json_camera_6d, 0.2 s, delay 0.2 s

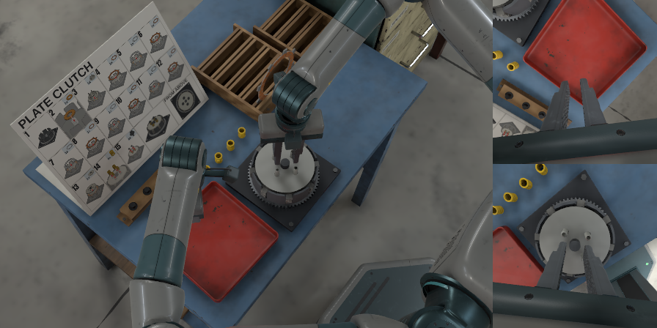R 90 -15 1398, -1 44 90, 99 -9 5, 30. L -112 102 1323, 0 44 90, 12 89 -44, 19. Camera 2140, 0 -44 -90
{"right": {"position": [0.090, -0.015, 1.398], "rotation": [-0.109, -0.893, 0.437, 0.994, -0.094, 0.055], "gripper": 0.030}, "left": {"position": [-0.112, 0.102, 1.323], "rotation": [0.993, -0.101, 0.055, 0.115, 0.891, -0.439], "gripper": 0.019}}

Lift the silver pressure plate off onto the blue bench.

{"right": {"position": [0.089, -0.004, 1.423], "rotation": [-0.108, -0.893, 0.437, 0.994, -0.094, 0.054], "gripper": 0.030}, "left": {"position": [-0.112, 0.102, 1.323], "rotation": [0.993, -0.101, 0.055, 0.115, 0.891, -0.439], "gripper": 0.019}}
